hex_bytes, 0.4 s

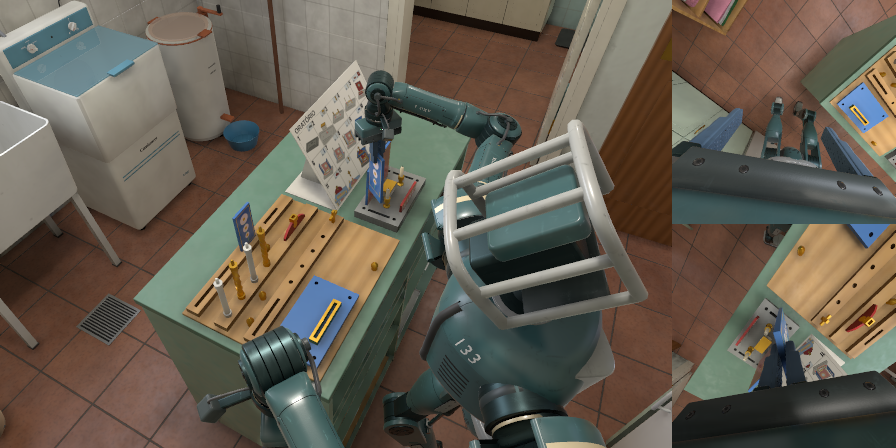R 103 845 988, 3 100 -2, -90 1 -43, 7. L -72 707 243, 0 100 0, -5 0 100, 110. Base. Camera 1108, -1 75 66, 100 1 0

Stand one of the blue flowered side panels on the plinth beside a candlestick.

6484287BE80A8284A0FFF800800800800800800000800800800
